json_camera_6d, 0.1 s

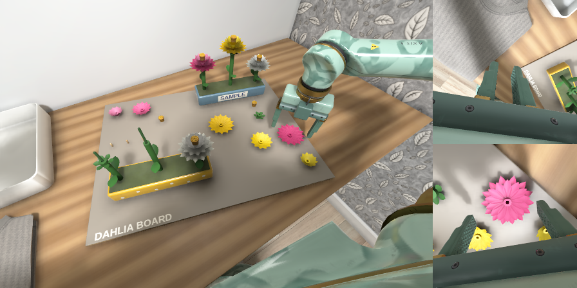R 220 -47 520, 0 59 81, 91 33 -24, 92. L -416 100 169, 0 59 81, 48 -71 51, 21. Base. Head -24 54. Camera 1227, 0 -59 -81
{"right": {"position": [0.220, -0.047, 0.520], "rotation": [0.409, -0.736, 0.540, 0.913, 0.331, -0.240], "gripper": 0.092}, "left": {"position": [-0.416, 0.100, 0.169], "rotation": [-0.878, -0.388, 0.280, 0.478, -0.712, 0.514], "gripper": 0.021}, "base": [0.000, 0.000, 0.000], "head": [-0.419, 0.942]}

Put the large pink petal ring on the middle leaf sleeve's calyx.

{"right": {"position": [0.227, -0.046, 0.527], "rotation": [0.403, -0.743, 0.534, 0.915, 0.325, -0.240], "gripper": 0.092}, "left": {"position": [-0.416, 0.100, 0.169], "rotation": [-0.878, -0.388, 0.280, 0.478, -0.712, 0.514], "gripper": 0.021}, "base": [0.000, 0.000, 0.000], "head": [-0.416, 0.941]}
